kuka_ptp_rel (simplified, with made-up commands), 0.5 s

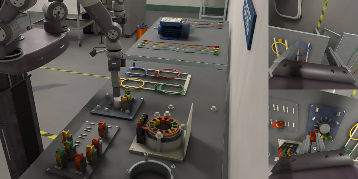R joints -17 38 17 89 0 37 -3, 476 -61 152, -1 0 -100, -35 94 0, 21. L joints 50 22 21 104 0 32 -50, 297 475 189, 0 0 -100, 0 100 0, 94. Torso joints 820. Base. Camera 893 -1087 687, -27 85 -46, 95 30 -1

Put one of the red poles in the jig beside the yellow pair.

R: PTP_REL {A1 -0.91, A2 0.63, A3 0.26, A4 -0.34, A5 0.15, A6 -0.63, A7 4.68}
R: GRIP(11.1)
L: PTP_REL {A1 0.04, A2 -0.01, A3 0.00, A4 0.01, A5 0.03, A6 -0.01, A7 -0.07}
